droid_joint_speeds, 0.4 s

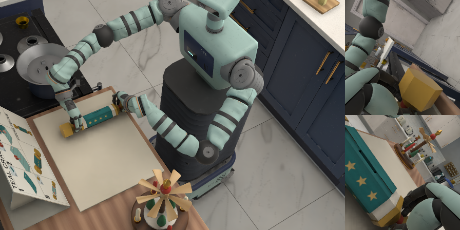R joints 76 32 -44 52 126 -78 -47, 648 -57 38, 15 21 -97, 2 98 22, 20, tips 13 22 104, 18 54 105, 4 55 105. L joints 62 34 -47 106 95 -68 -12, 455 -52 36, 19 -25 -95, 12 97 -23, 19, tips 13 -22 104, 18 -52 104, 4 -55 105. Torso joints 210. Base. Camera 1045 838 1433, -43 -42 -80, -79 60 11

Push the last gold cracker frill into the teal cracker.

[-0.05, 0.05, -0.02, 0.17, -0.01, 0.02, 0.12, 0.94, 0.000, 0.000, 0.000, 0.000, 0.000, 0.000, 0.000, 0.000, 0.000, 0.02, -0.03, 0.01, -0.10, 0.03, 0.01, -0.11, 0.94, 0.000, 0.000, 0.000, 0.000, 0.000, 0.000, 0.000, 0.000, 0.000, 0.000, 0.000, 0.000, 0.000]
